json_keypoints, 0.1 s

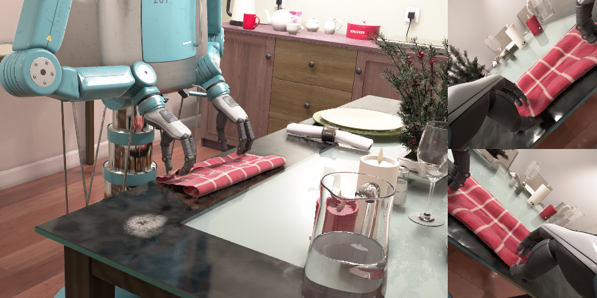R 246 -101 27, 9 0 -100, 100 -5 9, 33, tips 15 23 125, 21 70 125, 4 71 126. L 257 110 28, 8 -1 -100, -100 5 -9, 36, tips 15 -21 124, 21 -72 125, 4 -72 126. Base. Camera 1064 -1104 490, -54 79 -30, 81 58 6
{"right": {"points": [236.2, -100.4, 146.9, 220.0, -99.7, 25.1, 272.8, -102.3, 29.6], "thumb": [14.9, 22.5, 124.5], "index": [21.2, 70.4, 125.5], "middle": [4.0, 70.8, 125.5]}, "left": {"points": [246.9, 111.2, 147.9, 229.4, 111.2, 25.9, 284.7, 108.5, 30.7], "thumb": [15.2, -21.0, 124.5], "index": [21.4, -71.7, 125.4], "middle": [4.1, -71.6, 125.6]}, "base": [0.0, 0.0, 0.000]}

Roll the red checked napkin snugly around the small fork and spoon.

{"right": {"points": [242.4, -100.9, 162.0, 215.7, -97.9, 39.7, 286.5, -101.5, 44.9], "thumb": [14.9, 11.5, 124.5], "index": [21.2, 82.4, 125.5], "middle": [4.0, 82.8, 125.5]}, "left": {"points": [254.0, 114.7, 163.0, 225.2, 113.4, 41.0, 297.5, 110.0, 45.5], "thumb": [15.2, -11.0, 124.5], "index": [21.4, -82.7, 125.4], "middle": [4.1, -82.6, 125.6]}, "base": [0.0, -0.2, 0.000]}
